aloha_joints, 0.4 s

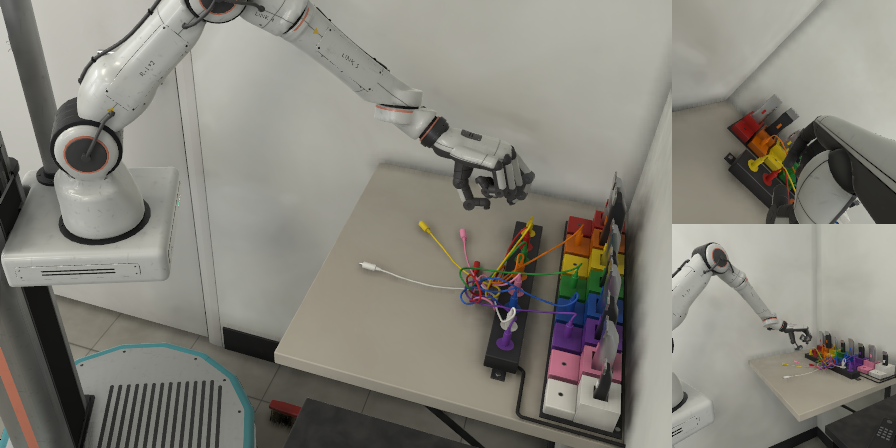R joints -8 37 95 -112 37 103, 833 -17 98, 30 -31 -90, 88 -28 39, 16, tips 24 40 154, 25 93 156, 9 62 105, -14 57 94, -31 55 85. Torso joints 525. Base. Camera 391 -1119 919, 8 79 -61, 100 -9 2
[-0.139, 0.647, 1.661, -1.958, 0.650, 1.795, 0.12, 0.024, 0.040, 0.154, 0.025, 0.093, 0.156, 0.009, 0.062, 0.105, -0.014, 0.057, 0.094, -0.031, 0.055, 0.085, 0.525, 0.000, 0.000, 0.000]

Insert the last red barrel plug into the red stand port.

[-0.116, 0.618, 1.670, -1.668, 0.718, 1.984, 0.12, 0.024, 0.040, 0.154, 0.025, 0.093, 0.156, 0.009, 0.062, 0.105, -0.014, 0.057, 0.094, -0.030, 0.055, 0.085, 0.525, 0.000, 0.000, 0.000]
